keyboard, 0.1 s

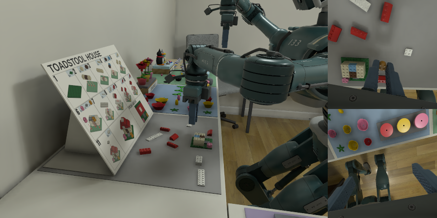R 266 106 1119, 0 100 0, 20 0 98, 110. L 100 312 750, -1 100 0, 37 0 93, 14. Base. Camera 363, 0 35 94, 100 -1 0

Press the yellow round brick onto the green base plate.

L> d13 f1 s15 q2 x14
